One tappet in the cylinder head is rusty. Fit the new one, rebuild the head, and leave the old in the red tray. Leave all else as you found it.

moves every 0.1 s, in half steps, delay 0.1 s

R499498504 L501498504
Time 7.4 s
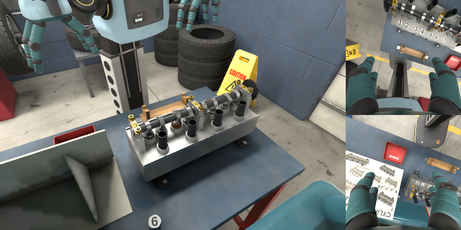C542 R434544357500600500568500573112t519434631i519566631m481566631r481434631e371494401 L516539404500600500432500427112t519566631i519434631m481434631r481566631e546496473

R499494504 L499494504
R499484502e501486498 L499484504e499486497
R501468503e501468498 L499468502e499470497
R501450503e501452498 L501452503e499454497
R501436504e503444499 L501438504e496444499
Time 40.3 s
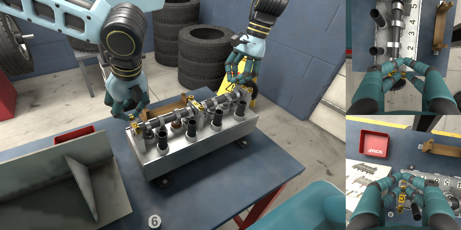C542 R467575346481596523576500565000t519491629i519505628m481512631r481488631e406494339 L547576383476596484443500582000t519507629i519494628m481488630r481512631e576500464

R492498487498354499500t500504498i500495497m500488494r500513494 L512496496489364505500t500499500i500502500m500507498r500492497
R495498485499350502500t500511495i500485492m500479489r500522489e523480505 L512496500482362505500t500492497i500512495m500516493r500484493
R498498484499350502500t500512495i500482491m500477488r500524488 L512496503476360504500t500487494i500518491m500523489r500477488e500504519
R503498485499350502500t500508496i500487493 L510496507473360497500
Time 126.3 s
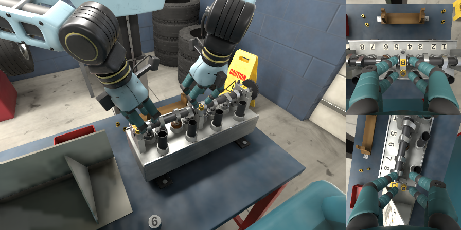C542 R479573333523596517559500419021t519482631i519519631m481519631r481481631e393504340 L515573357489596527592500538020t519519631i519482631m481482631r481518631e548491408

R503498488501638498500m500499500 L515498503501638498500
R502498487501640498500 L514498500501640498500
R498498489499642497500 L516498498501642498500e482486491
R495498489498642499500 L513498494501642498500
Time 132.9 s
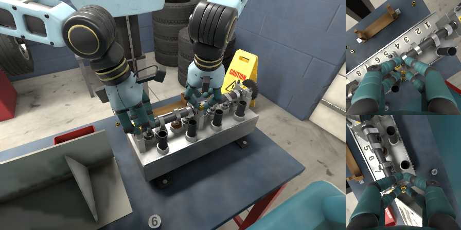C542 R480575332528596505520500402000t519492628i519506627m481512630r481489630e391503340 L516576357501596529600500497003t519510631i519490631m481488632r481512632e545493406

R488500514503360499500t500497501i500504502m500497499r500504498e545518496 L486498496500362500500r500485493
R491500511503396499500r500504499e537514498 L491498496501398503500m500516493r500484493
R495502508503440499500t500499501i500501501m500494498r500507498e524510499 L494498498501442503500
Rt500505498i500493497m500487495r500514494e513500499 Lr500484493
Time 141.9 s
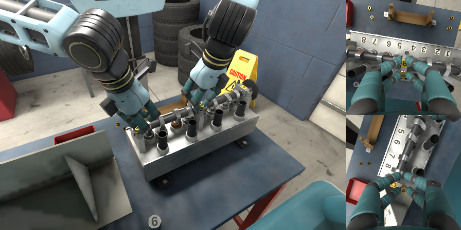C542 R478575334517596524581500441003t519488630i519508629m481513631r481487630e396503339 L513576356481596522576500565004t519510632i519490631m481488632r481512631e550493410

Rt500507497i500489494m500480490r500519491 L498498503500492500500m500517493r500482493
Rt500500501i500499499m500489495r500510496 Lr500482492
Rt500495502i500506502m500496498r500502499 Lm500517492
Ri500506502m500496499 Lm500518492
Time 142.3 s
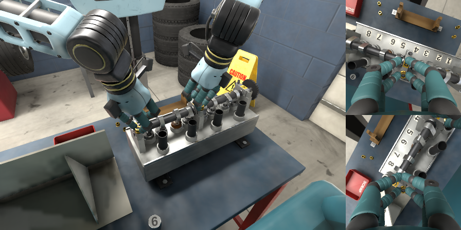C542 R478575335514596526587500450000t519492628i519504627m481512631r481488630e398504339 L513576356479596520569500572004t519510632i519490631m481488632r481512632e551493411

Rr500503499 Lr500481492
Rr500503499 L498500503500502500500t500508499i500492500m500510493r500490493
Rt500497501i500505502m500499499r500500499 Lm500508493r500491493
R498498503500502500500t500495501i500509502m500504500r500496500 Lm500507493r500493493
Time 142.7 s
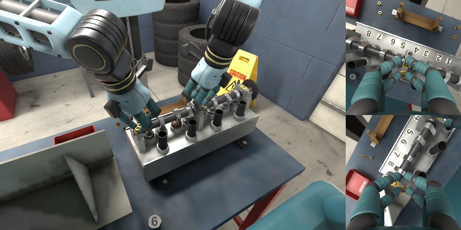C542 R478575335514596526587500450005t519488630i519509629m481513631r481487630e398504339 L513575356479596520569500572005t519511631i519490631m481488632r481512632e551493410

Rt500494501i500509502m500505500r500495501 L501496503500502500500t500502500m500506495r500493494
R499496502500504500500m500505500 L501494503m500506496r500494495
R501494503500506500500t500499500 L501492503500506500500m500505497r500495497
R502492501500514500500 L501490503500514500500m500504498r500497498
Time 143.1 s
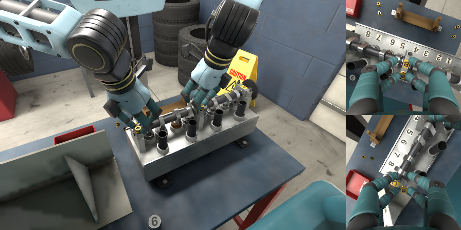C542 R478575335515596526586500449019t519482631i519517631m481517631r481483631e397504339 L513576356479596521570500572020t519518631i519482631m481487628r481512628e551493410

R502488501500530500500 L502486504500532500500m500503499r500498499
R504488498500558500500 L506486506500558500500m500501500r500499500
R506488494498592499500 L509488508500592500500m500498502r500503502
R507492490498618499500 L512492508500618500500m500494503r500507503e468498476
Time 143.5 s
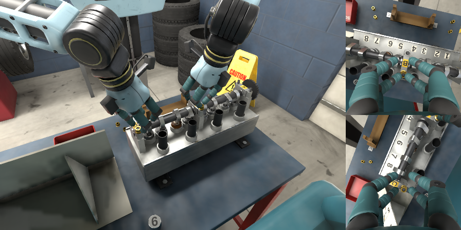C542 R478573334518596523578500437020t519482631i519518631m481519631r481482631e396503339 L514574356482596524580500560020t519518631i519482631m481489627r481511627e550493409

R505494489500632500500 L513496506500632500500m500493503r500507503
R503496488501640498500 L515498503498638499500
R500498488501642498500 L516500501499640497500
R500498488500642500500 L516498498499642497500r500501501
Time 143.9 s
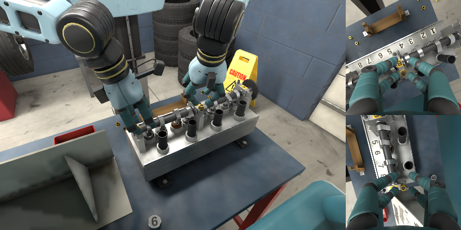C542 R479573332528596506519500402020t519482631i519518631m481519631r481482631e391500340 L516573357501596529600501495020t519518631i519482631m481483630r481517630e545492406

R498498489498642499500 L515498495501642498500
R495498489498642499500e534488496 L513498492501642498500
R489498491498642499500e541490496 L509500489501642498500
R488498492498642499500 L506500487500642500500
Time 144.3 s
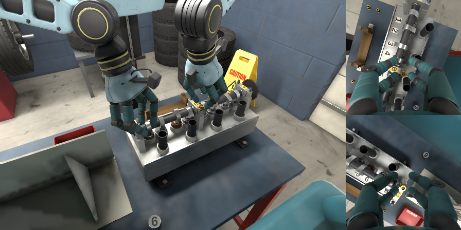C542 R479573329523596484443500418020t519482631i519518631m481519631r481482631e392498340 L519573355522596519566500425020t519518631i519482631m481482631r481518631e544490405

R486498496500642500500 L503498488500640500500e520480518
R485498497499642502500 L499498487500640500500e525478524
R484498502499642502500 L497498486498640499500e530482527
R484500506499644502500 L493500488498642499500e537486534
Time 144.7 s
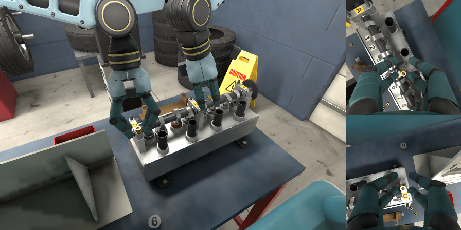C542 R476573327505596472401501483020t519482631i519518631m481519631r481482631e400497339 L520573352529596498492500400020t519518631i519482631m481482631r481518631e547487408

R485498509499644502500 L492498490500642500500e539492535
R487500513499642502500 L488498492500642500500e541496539
R488498514499642502500 L487498494500640500500
R490498515499642502500 L485500497500640500500
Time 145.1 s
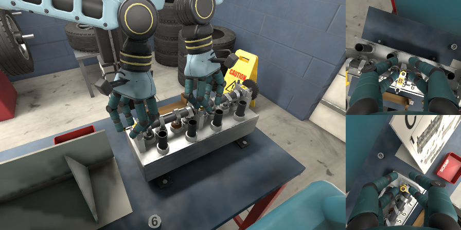C542 R473573328483596477420500560020t519482631i519518631m481519631r481482631e409499339 L519573350518596478423500437020t519518631i519482631m481482631r481518631e553485413

R493498517499642502500 L484498499500640500500
R495500518499640502500 L482500502499642502500
R498500518500640500500 L483498503499642502500
R501502517500640500500 L486500507499642502500
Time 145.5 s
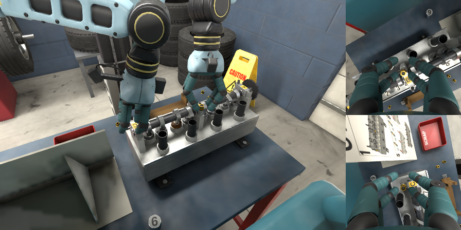C542 R472573331471596496487500599020t519482631i519518631m481519631r481482631e413503340 L516573349497596472401501511020t519518631i519482631m481482631r481518631e559487419

R503504517500642500500 L486504510499642502500
R505506515500634500500 L487508513499634502500
R507512512500620500500 L490512512499620502500e494536487
R506512509500596500500 L492512512499596502500e491530485
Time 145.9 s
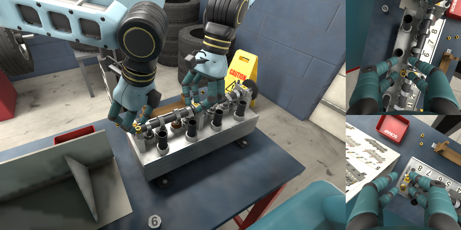C542 R473573334477596518562500579020t519482631i519518631m481519631r481482631e411506340 L513574350478596482438500578020t519518631i519482631m481482631r481518631e562494422

R503510507500566500500 L496510509499566502500
R501506506500538500500 L497506508500538500500
L498502506500518500500
hold
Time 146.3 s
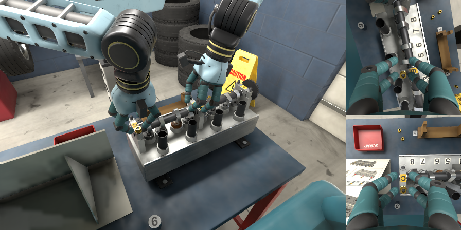C542 R474575335487596526590500545020t519482631i519518631m481519631r481482631e408508340 L512576352471596493478500597020t519518631i519482631m481482631r481518631e561497420

hold
R499498502 L499498502
hold
Rt500504500i500495500m500496500r500505500 Lt500496500i500504500m500504500r500496500
R499498502500498500500m500495500 L499498502500496500500r500495500
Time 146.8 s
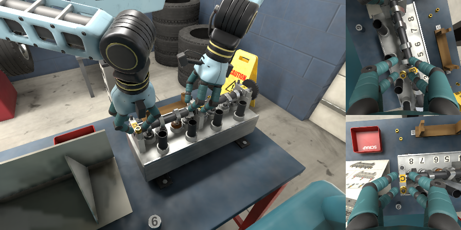C542 R474575335488596526591500542020t519482631i519518631m481519631r481482631e408508340 L512576352471596494480500598020t519518631i519482631m481482631r481518631e561498420

R499498502500496500500t500504500i500495500r500506500 L499500502500492500500t500496500i500504500m500504500
Rt500504500i500495500m500495500r500505500 L499500502500492500500t500496500i500504500m500504500r500495500
Rt500504500i500496500m500495500 L499500502500494500500t500496500i500504500m500504500r500496500
R499500502500498500500t500502499i500496498m500496498r500506497 Lt500499499i500502499m500502499r500498499
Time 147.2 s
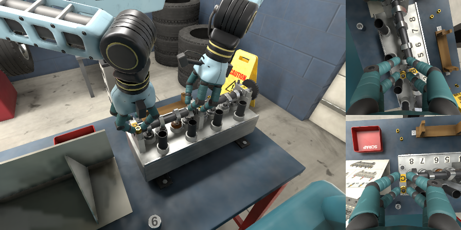C542 R474575335487596526590500544009t519488631i519512631m481514631r481487632e408508340 L512576352471596493477500597009t519512631i519487631m481486631r481513631e561498420

Rt500505497i500489495m500488495r500514494 L501498503500496500500t500496498i500508497m500509497r500491496
R499500502500496500500t500510495i500482491m500481490r500521489 Lt500491496i500515493m500517492r500483492
R499498502500494500500t500511495i500482490m500478489r500523488 L500498500500494500500t500488494i500520489m500523488r500477488
R499498502500484500500t500507497i500489494m500481491r500520490 L500498500498484499500i500515491
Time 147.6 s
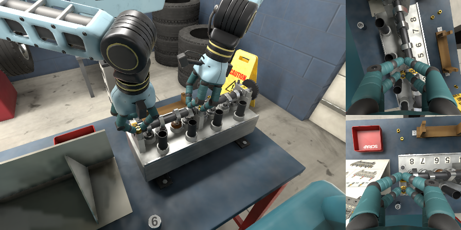C542 R474575335487596526589500545000t519492628i519504628m481512630r481488631e408508340 L512576352471596493475500597000t519507629i519495628m481487631r481511630e561497420

R497498501500468500500t500499500i500499499m500491496r500511495 L501498498498468499500t500497498i500506497m500514493r500486493
R494498498500434500500t500495502i500506502m500498499r500504499 L503498495498432499500t500504501i500495501m500504498r500496498
R492498495500402500500i500506502e527486503 L507498493500396500500t500505502i500493502m500502499r500497499
R491498492500376500500t500499500i500502500m500494498r500507497e534482503 L511498490500368500500i500494502r500497499
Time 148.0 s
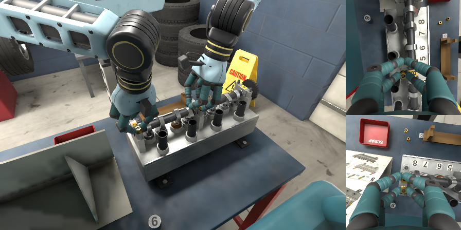C542 R473575334481596523577500564000t519490629i519506628m481513631r481488631e410508340 L512576351475596486453500588000t519509629i519494628m481487630r481512631e562496421

R492498490500366500500t500506497i500491495m500485493r500516492 L513498492499354502500t500498499i500504498m500510496r500489495
R494498487500360500500t500512494i500483490m500477488r500524487 L513498494499350502500t500490495i500514493m500519491r500480490
R497498486500360500500t500511495i500484492m500478489 L516498498499348502500t500488494i500518491m500522489r500477488e470466473
R502498487500358500500t500506497i500491495m500481491r500520490 L516498501498348499500t500491496i500513493e464472467
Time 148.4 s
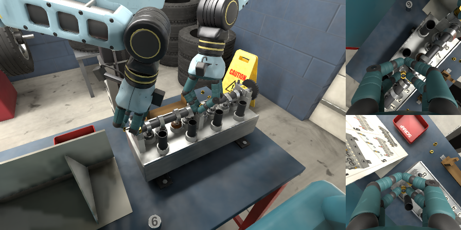C542 R472575332471596504513499599000t519492628i519503626m481512630r481488631e413505340 L515576349492596473404500528000t519507628i519495627m481488630r481512630e560490420

R503498488497360501500t500499500i500500501m500491496r500511495 L516496505498348499500t500497499i500505498m500514494r500485493e459482461
R507498490497360501500t500494502i500507503m500498499r500504498 L516496508498348499500t500504502i500495502m500504499r500495498e456492457
R508498491500360500500i500507503r500504499 L514498512498348499500t500505502i500492503m500502499r500497499e456502457
R512498493500360500500t500499501i500503501m500494498r500507497 L512498515498348499500m500502499e455510456
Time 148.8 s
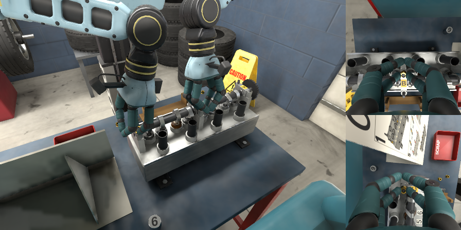C542 R472575328477596482439500579001t519489629i519506628m481513630r481488631e412502340 L518576349515596476416500446000t519509629i519494627m481488630r481513630e554486415

R512498496500360500500t500507498i500491496m500485494r500516493 L508498517498348499500t500498499i500503499m500510496r500488496e457514460
R514498500500360500500t500513494i500482490m500478489r500524487 L505498518498350499500t500490495i500514493m500519491r500480490e459518464
R515498503500360500500t500511495i500484491r500524488 L501498520500350500500t500488494i500518491m500522489r500477488e463518469
R516498505500360500500t500506497i500491495m500482491r500521490 L498498521500350500500t500491496
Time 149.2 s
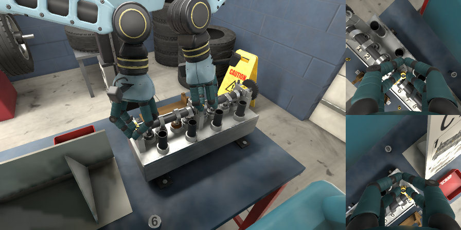C542 R475575327496596471401500512000t519492628i519503627m481512630r481488631e405500339 L520576352528596496486500401000t519507627i519495627m481488630r481512630e548488409

R514498507500360500500t500499500i500501500m500491496r500511495 L494498520500348500500t500498500i500505498m500514494r500485494
R512498510500360500500t500494502i500508503m500498499r500504499e450492503 L491498518500350500500t500504502i500495502m500504498r500495498
R510498514501360498500 L487498516500350500500t500506502i500493503m500502499r500497499
R509498515501360498500t500498501i500503501m500494498r500507497 L486498515500350500500
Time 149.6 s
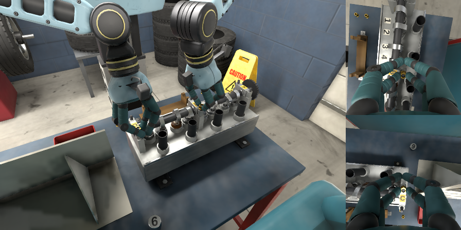C542 R478575328517596477422499438002t519489629i519507628m481513630r481487631e397498339 L519576355522596519565500424000t519509629i519494628m481487630r481512631e544491405

R506498516501360498500t500507498i500491496m500485494r500517493 L483498511500350500500t500498499i500503499m500510496r500489496
R503498517501360498500t500513494i500482490m500478489r500524487 L483498508502350501500t500490496i500514493m500519491r500480491
R501498517501360498500t500511495i500484492m500478489r500523488 L483498503502350501500t500487494i500518490m500522489r500477488
R498498518501360498500t500506497i500491495m500481491r500520490 L484498499502350501500t500491496i500513493
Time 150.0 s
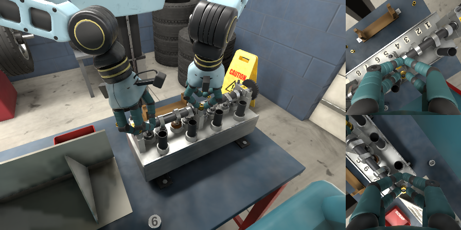C542 R480575331528596497490500401000t519493628i519504626m481512630r481489631e392499340 L516576357500596529600500499000t519508628i519496627m481488630r481512630e545494406

R493498517501362498500t500499501i500500501m500491497r500511496 L483498496500354500500t500497499i500504498m500514494r500485493
R492498516501362498500t500494502i500507503m500498499r500504498 L488498497500392500500t500504502i500495502m500504499r500495498
R490498515503366499500i500507503e541512496 L494498498499438502500t500506503i500493503m500502500r500497499
R492498512503398499500t500498501i500503501m500494498r500507497 Lt500505502e506496506
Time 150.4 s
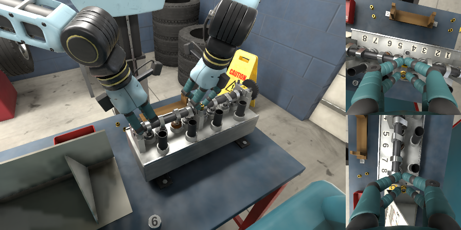C542 R479575334522596517563500422001t519489629i519507628m481513631r481488631e393502340 L513576356481596522575500566000t519509629i519494627m481487630r481512630e550494409

Rt500506498i500491496m500485494r500516493 Lt500497499i500503499m500510496r500489496
Rt500513495i500482491m500477489r500524488 L498498503500498500500t500490495i500514493m500519491r500480491
Rt500511495 Lt500487494i500518491m500522489r500477488
R498498503500498500500t500506497i500491495m500481491r500520490 Lt500491496i500513493
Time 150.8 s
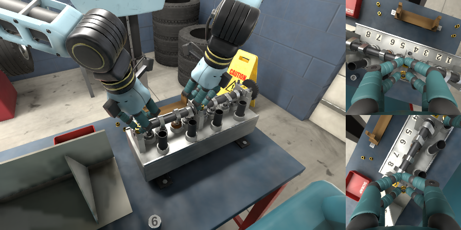C542 R478575335515596525586500448000t519492628i519503627m481512630r481489631e397502339 L513575356479596520570500571000t519507628i519495627m481488630r481512631e551493410

Rt500499500i500501500m500491496r500511496 Lt500497499i500504498m500514494r500485493
Rt500494502i500508503m500498499r500504499 Lt500504502i500495502m500504498r500495498
Lt500506502i500492503m500502499r500497499
R501498503t500499501i500502501m500493498r500508497 Li500494502
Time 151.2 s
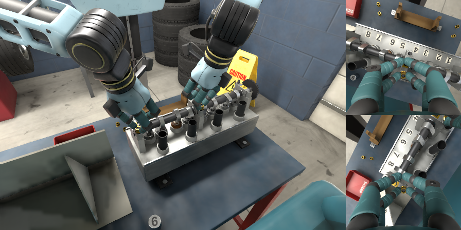C542 R478575335515596525586500449002t519489629i519507628m481513630r481488631e397502339 L513575356479596520570500571000t519509629i519494628m481487630r481513631e551493410

Rt500502499i500498499m500491497r500509496 Lt500502501
Rt500500499i500501500m500496499r500504498 Lt500502501i500496501m500501500r500499499
R501498503500502500500t500495501i500508502m500502500r500497499 L501500503500502500500t500505501i500493502m500497500r500503500
Rt500492502i500511503m500505501r500494500 Lt500506501i500492502m500495501r500505500
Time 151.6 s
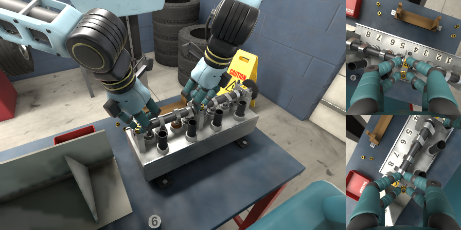C542 R478575335515596525586500449003t519489629i519508628m481513630r481488631e398502339 L513575356479596520570500571008t519513630i519489629m481487631r481513631e551493410

Rm500505500r500494500 L501498503500504500500i500494501m500495500r500505500
R499496502500504500500t500497500 L501494503500504500500t500502500i500498500
R500492500500514500500t500499500m500502500r500498500 L501492503500512500500r500501500
R503488499500530500500 L502488504500530500500
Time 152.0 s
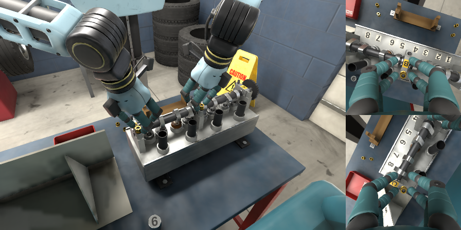C542 R478575335515596525585500447021t519481631i519518631m481518631r481482631e398502339 L513575356480596521572500569020t519518631i519482631m481482631r481518631e551493410

R504486498500556500500 L506488506500556500500
R505488496500588500500 L509488508500588500500
R505492492498616499500 L511492509500614500500
R505494489498632499500 L513494506500632500500
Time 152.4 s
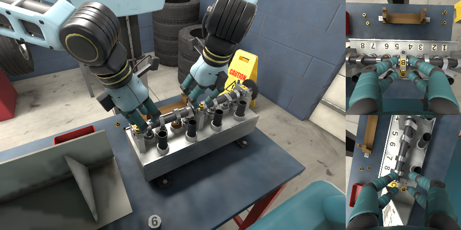C542 R479573334522596518562500421021t519481631i519519631m481518631r481481631e395501339 L515573356488596526591500541020t519519631i519482631m481481631r481518631e549493409

R503496488500638500500 L515496503501638498500
R502496487501640498500 L516498501501642498500
R499498487501642498500e510480499 L516500498501642498500
R496498488498642499500e525480498 L513500494500642500500
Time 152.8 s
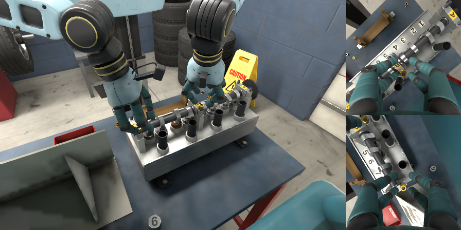C542 R479573331528596497490500401021t519481631i519519631m481518631r481481631e391498340 L517573357510596528594500466020t519519631i519482631m481481631r481518631e545493406

R494498491498642499500 L510498492498640499500
R491498492498642499500 L509498489498640499500
R488498492498642499500 L508498488498642499500
R486498496498642499500 L504500486501642498500e517476518
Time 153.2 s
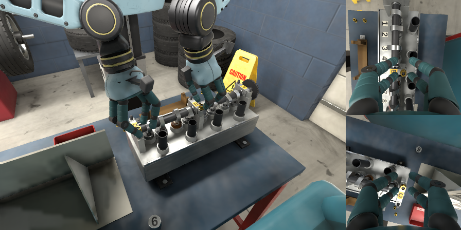C542 R478573328520596480428500431021t519481631i519519631m481518631r481481631e394496340 L519573355525596514550500413020t519519631i519482631m481481631r481518631e545490406

R485498497499642502500e563502498 L502498487501642498500
R484498502499644502500 L496498488500640500500
R485498505499644502500 L493498488500640500500
R486498510499642502500 L492500490500640500500
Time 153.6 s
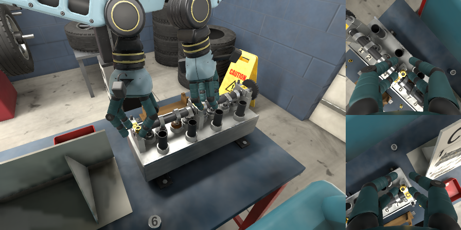C542 R475573327496596472401500513021t519481631i519519631m481518631r481481631e403496339 L520573351527596490463500407020t519519631i519482631m481481631r481518631e548486409

R487500513499642502500 L489498491500642500500
R488500514499642502500 L486498493500642500500
R490500515499642502500 L483498496499642502500e540506541
R492498519500640500500e527516503 L483498501499642502500e537510539
